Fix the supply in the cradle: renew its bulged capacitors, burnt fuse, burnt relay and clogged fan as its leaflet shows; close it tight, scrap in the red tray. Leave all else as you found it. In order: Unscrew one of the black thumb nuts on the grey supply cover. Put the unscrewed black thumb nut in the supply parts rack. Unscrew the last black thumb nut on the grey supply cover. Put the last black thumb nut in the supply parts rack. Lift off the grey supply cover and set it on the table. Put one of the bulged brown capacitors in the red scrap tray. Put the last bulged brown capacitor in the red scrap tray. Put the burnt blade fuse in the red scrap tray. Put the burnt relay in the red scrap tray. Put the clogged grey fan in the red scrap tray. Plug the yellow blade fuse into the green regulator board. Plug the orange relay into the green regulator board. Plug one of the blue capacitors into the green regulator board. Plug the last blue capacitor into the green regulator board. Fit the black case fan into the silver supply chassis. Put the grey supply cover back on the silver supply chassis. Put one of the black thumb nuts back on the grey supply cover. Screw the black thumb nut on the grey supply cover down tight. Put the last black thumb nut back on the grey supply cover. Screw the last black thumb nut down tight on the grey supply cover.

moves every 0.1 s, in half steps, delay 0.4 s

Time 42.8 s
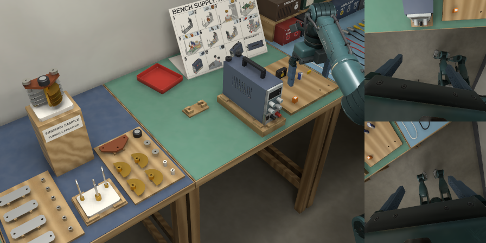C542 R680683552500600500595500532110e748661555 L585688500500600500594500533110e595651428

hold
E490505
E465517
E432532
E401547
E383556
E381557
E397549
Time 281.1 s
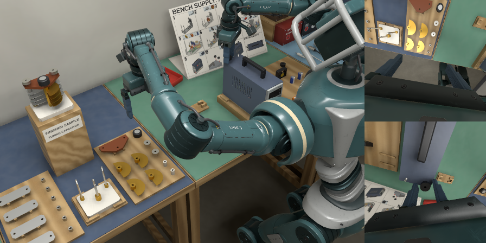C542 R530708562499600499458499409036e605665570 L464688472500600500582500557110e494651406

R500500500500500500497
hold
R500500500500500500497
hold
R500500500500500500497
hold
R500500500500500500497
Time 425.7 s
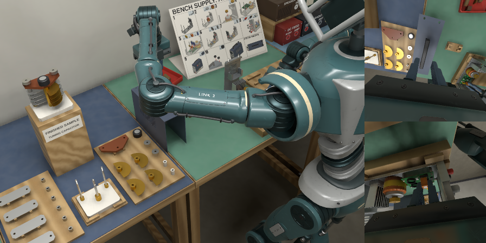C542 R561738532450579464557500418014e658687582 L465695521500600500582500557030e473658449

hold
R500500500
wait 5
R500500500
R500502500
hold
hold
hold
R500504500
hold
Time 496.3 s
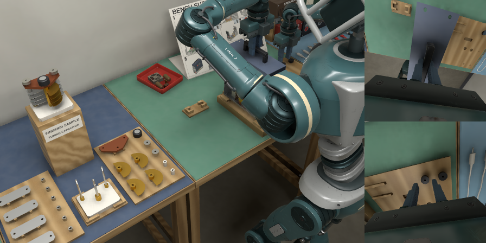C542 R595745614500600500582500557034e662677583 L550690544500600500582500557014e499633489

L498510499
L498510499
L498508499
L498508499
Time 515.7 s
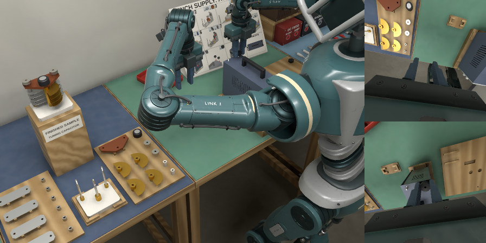C542 R540707569500600500582500557023e614662579 L490688499500600500582500557034e476650428

hold
R500500500
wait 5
R500500500500500500505
hold
hold
hold
hold
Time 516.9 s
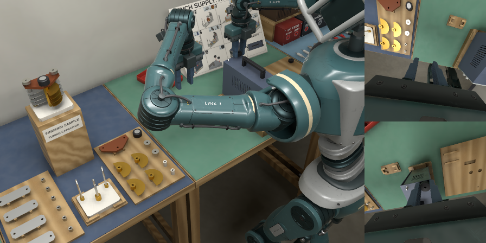C542 R540708569500600500582500557023e614662579 L490688499500600500582500557034e476650428

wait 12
R500500500500504500500
R500500500500516500500
R500500500500526500500
R500500500500530500500
R500500500500530500500
R500500500500530500500
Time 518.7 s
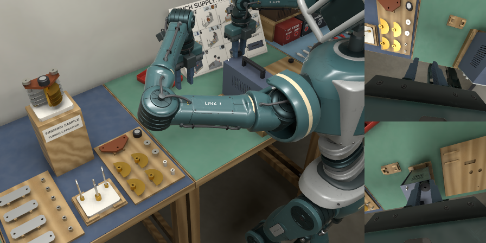C542 R540708569500600500584500555023e614662579 L490688499500600500582500557034e476650428

R500500500500532500500
R500500500500532500500
R500500500500530500500
R500500500500530500500
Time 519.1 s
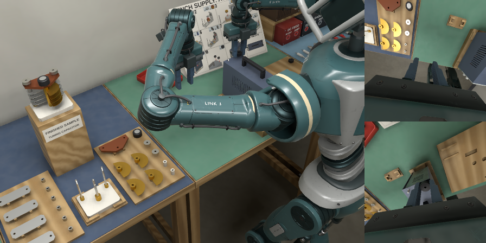C542 R540708569500600500594500535023e614661579 L490688499500600500582500557034e476650428

R500500500500530500500
R500500500500530500500
R500500500500530500500
R500500500500530500500
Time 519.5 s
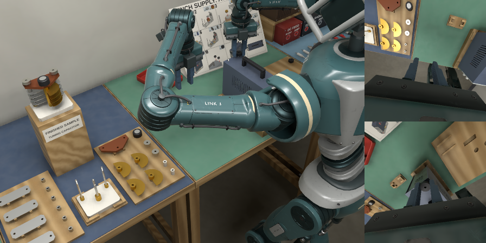C542 R540708569500600500599500511023e614661579 L490688499500600500582500557034e476650428

R500500500500530500500
R500500500500530500500
R500500500500530500500
R500500500500530500500
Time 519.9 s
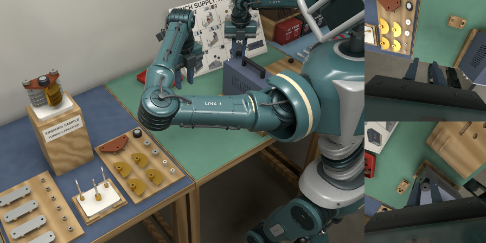C542 R540708569500600500599500488023e614661579 L490688499500600500582500557034e476650428

R500500500500526500500
R500500500500514500500
hold
hold
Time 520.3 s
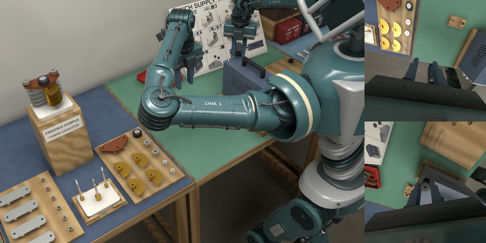C542 R540708569500600500594500466023e614661579 L490688499500600500582500557034e476650428

R500500500500510500500
R500500500500538500500
R500500500500564500500
R500500500500574500500
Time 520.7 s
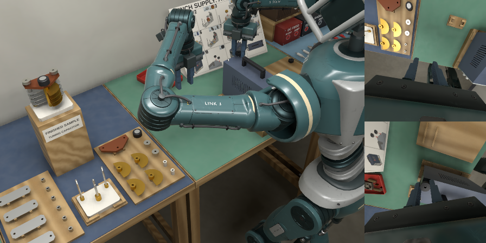C542 R540708569500600500590500457023e614661579 L490688499500600500582500557034e476650428

R500500500500576500500
R500500500500576500500
R500500500500576500500
R500500500500576500500
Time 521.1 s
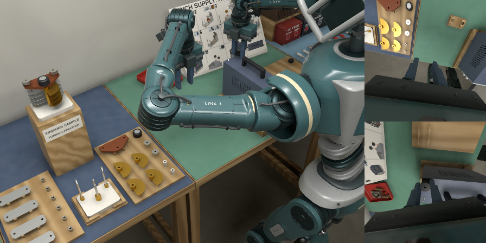C542 R540708569500600500576500435023e614661579 L490688499500600500582500557034e476650428

R500500500500576500500
R500500500500576500500
R500500500502576501500
R500500500502578501500
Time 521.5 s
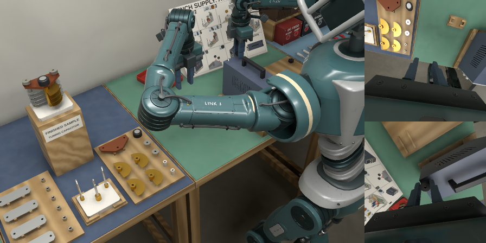C542 R540708569500600500520500402023e614660579 L490688499500600500582500557034e476650428

R500500500500576500500
R500500500500576500500
R500500500500576500500
R500500500500576500500
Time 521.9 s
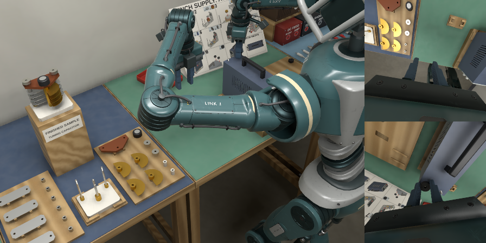C542 R540708569500600500463500407023e614660579 L490688499500600500582500557034e476650428

R500500500500576500500
R500500500500576500500
R500500500500576500500
R500500500500576500500
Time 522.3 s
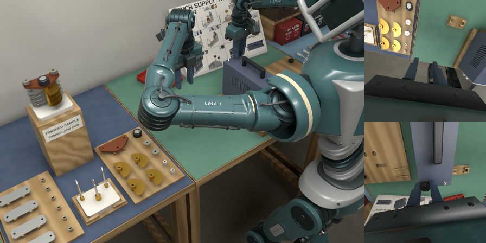C542 R540708569500600500418500443023e614660579 L490688499500600500582500557034e476650428

R500500500500576500500
R500500500500578500500
R500500500500578500500
R500500500500576500500
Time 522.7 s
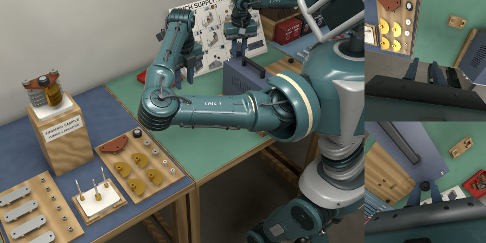C542 R540708569500600500400500497023e614659579 L490688499500600500582500557034e476650428

R500500500500566500500
R500500500500536500500
R500500500500512500500
hold
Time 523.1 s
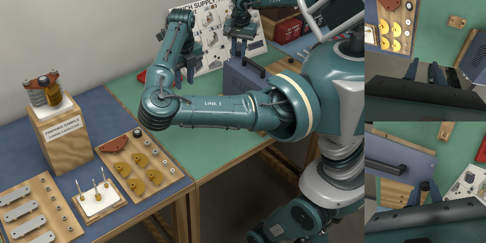C542 R540708569500600500415500553023e614658579 L490688499500600500582500557034e476650428

hold
R500500500500500500515
R500500500500500500513
hold
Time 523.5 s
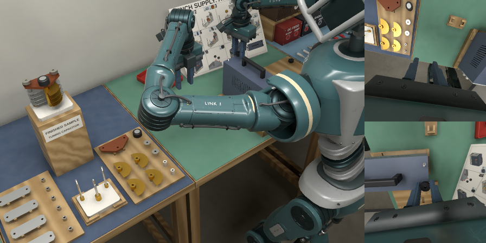C542 R540708569500600500430500572023e614658579 L490688499500600500582500557034e476650428

hold
hold
hold
hold
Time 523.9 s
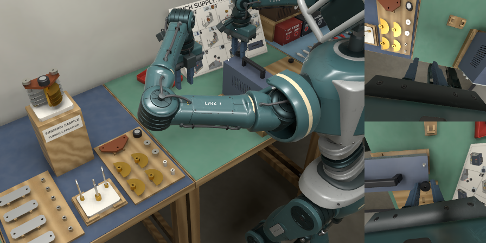C542 R540708569500600500430500572036e614658579 L490688499500600500582500557034e476650428

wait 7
R500500500500492500500
R500500500500470500500
R500500500500448500500
R500500500500440500500
R500500500500440500500
R500500500500440500500
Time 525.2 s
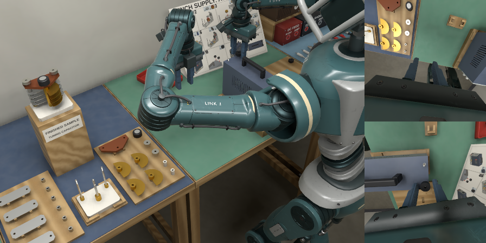C542 R540708569500600500426500568036e614658579 L490688499500600500582500557034e476650428

R500500500500438500500
R500500500500438500500
R502500501500440500500
R502500501500440500500
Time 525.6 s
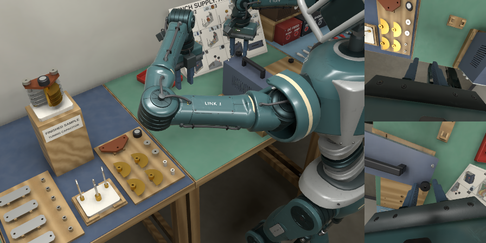C542 R540708569500600500404500529036e614659579 L490688499500600500582500557034e476650428

R500500500500440500500
R500500500500440500500
R500500500500440500500
R500500500500440500500
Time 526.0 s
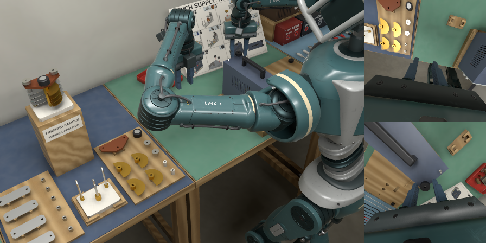C542 R540708569500600500402500483036e614660579 L490688499500600500582500557034e476650428

R500500500500440500500
R498500499500440500500
R498500499500438500500
R500500500500438500500
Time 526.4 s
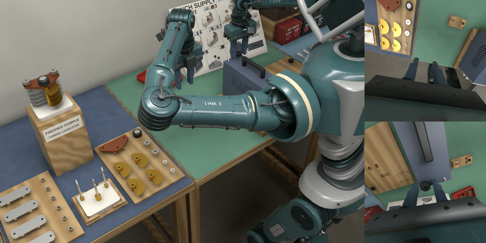C542 R540708569500600500420500440036e614660579 L490688499500600500582500557034e476650428

R500500500500440500500
R500500500500440500500
R500500500500440500500
R500500500500440500500
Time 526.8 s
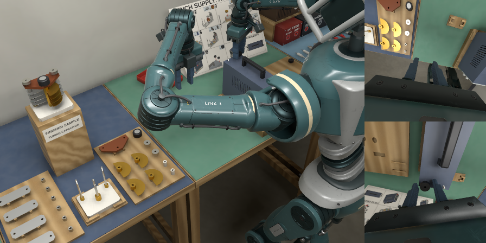C542 R540708569500600500455500410036e614661579 L490688499500600500582500557034e476650428

R500500500500440500500
R499500502500440500500
R499500502500438500500
R500500500500438500500
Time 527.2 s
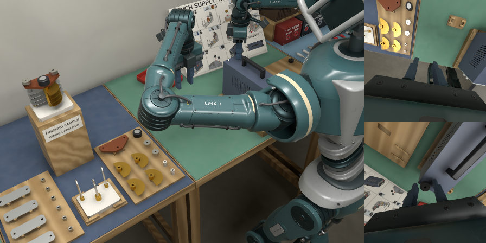C542 R540708569500600500500500400036e614661579 L490688499500600500582500557034e476650428

R501500498500440500500
R501500498500448500500
R500500500500470500500
hold
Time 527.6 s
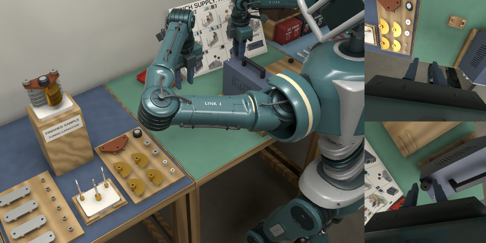C542 R540708569500600500545500411036e614661579 L490688499500600500582500557034e476650428

hold
R502500501
hold
hold
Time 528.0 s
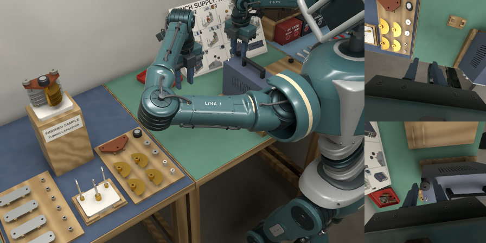C542 R540708569500600500570501429036e614662579 L490688499500600500582500557034e476650428

hold
R500500500500500500496
hold
R500500500500500500496
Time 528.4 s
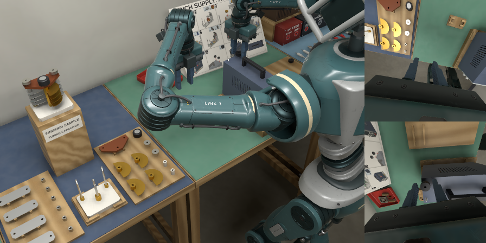C542 R540708569500600500570500428036e614662579 L490688499500600500582500557034e476650428

hold
R500500500500500500496
hold
R500500500500500500496
hold
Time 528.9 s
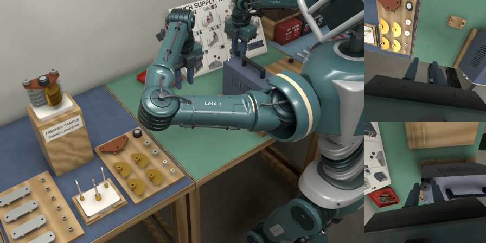C542 R540708569500600500570500428029e614662579 L490688499500600500582500557034e476650428

R500500500500500500496
R500500500500500500505
hold
hold
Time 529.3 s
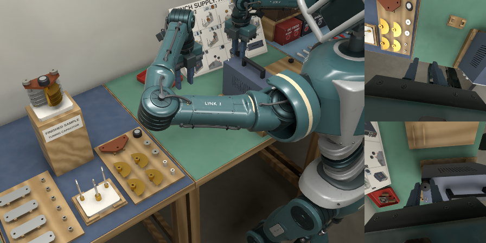C542 R540708569500600500570500428023e614662579 L490688499500600500582500557034e476650428

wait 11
R500500500500510500500
R500500500500540500500
R500500500500566500500
R500500500500576500500
R500500500500578500500
R500500500500578500500
R500500500500578500500
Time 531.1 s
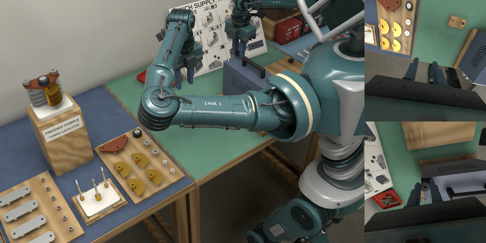C542 R540708569500600500554500416023e614662579 L490688499500600500582500557034e476650428

R500500500500580500500
R500500500500578500500
R500500500500578500500
R500500500500578500500
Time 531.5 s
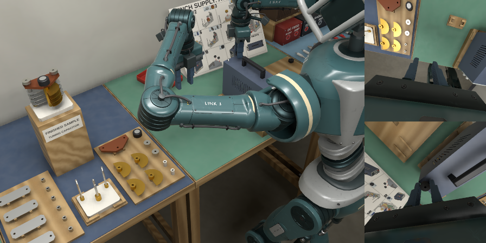C542 R540708569500600500498500400023e614661579 L490688499500600500582500557034e476650428

R500500500500578500500
R500500500500580500500
R500500500500580500500
R500500500500578500500
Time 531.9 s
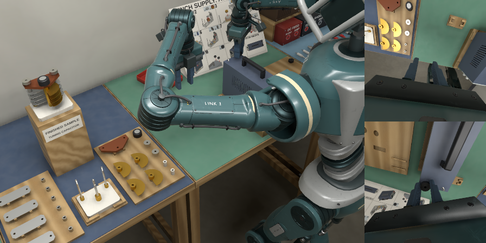C542 R540708569500600500442500419023e614661579 L490688499500600500582500557034e476650428

R500500500500578500500
R500500500500578500500
R500500500500578500500
R500500500500578500500
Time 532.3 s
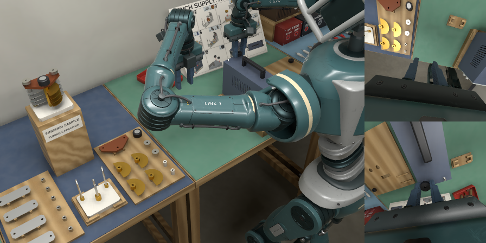C542 R540708569500600500406500466023e614660579 L490688499500600500582500557034e476650428

R500500500500578500500
R500500500500578500500
R500500500500570500500
R500500500500540500500
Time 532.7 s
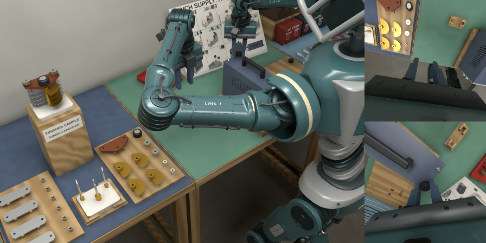C542 R540708569500600500403500525023e614660579 L490688499500600500582500557034e476650428

hold
hold
R500500500500500500514
R500500500500500500513
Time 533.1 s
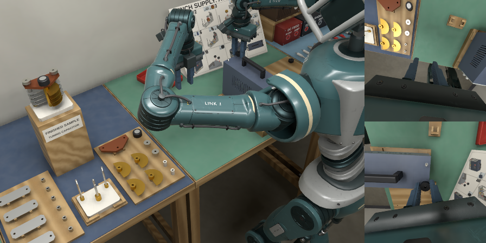C542 R540708569500600500429500571023e614660579 L490688499500600500582500557034e476650428

hold
hold
hold
hold
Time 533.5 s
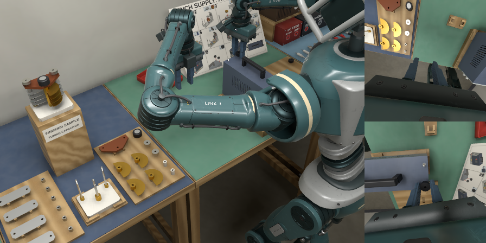C542 R540708569500600500431500572033e614660579 L490688499500600500582500557034e476650428

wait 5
R500500500500492500500
R500500500500470500500
R500500500500448500500
R500500500500440500500
R500500500500440500500
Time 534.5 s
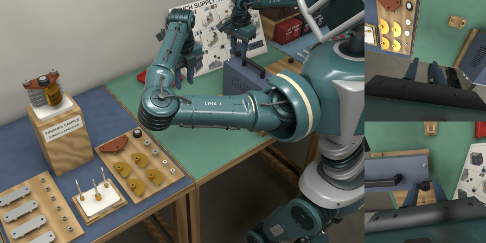C542 R540708569500600500430500571036e614660579 L490688499500600500582500557034e476650428

R500500500500440500500
R500500500500438500500
R500500500500438500500
R500500500500440500500
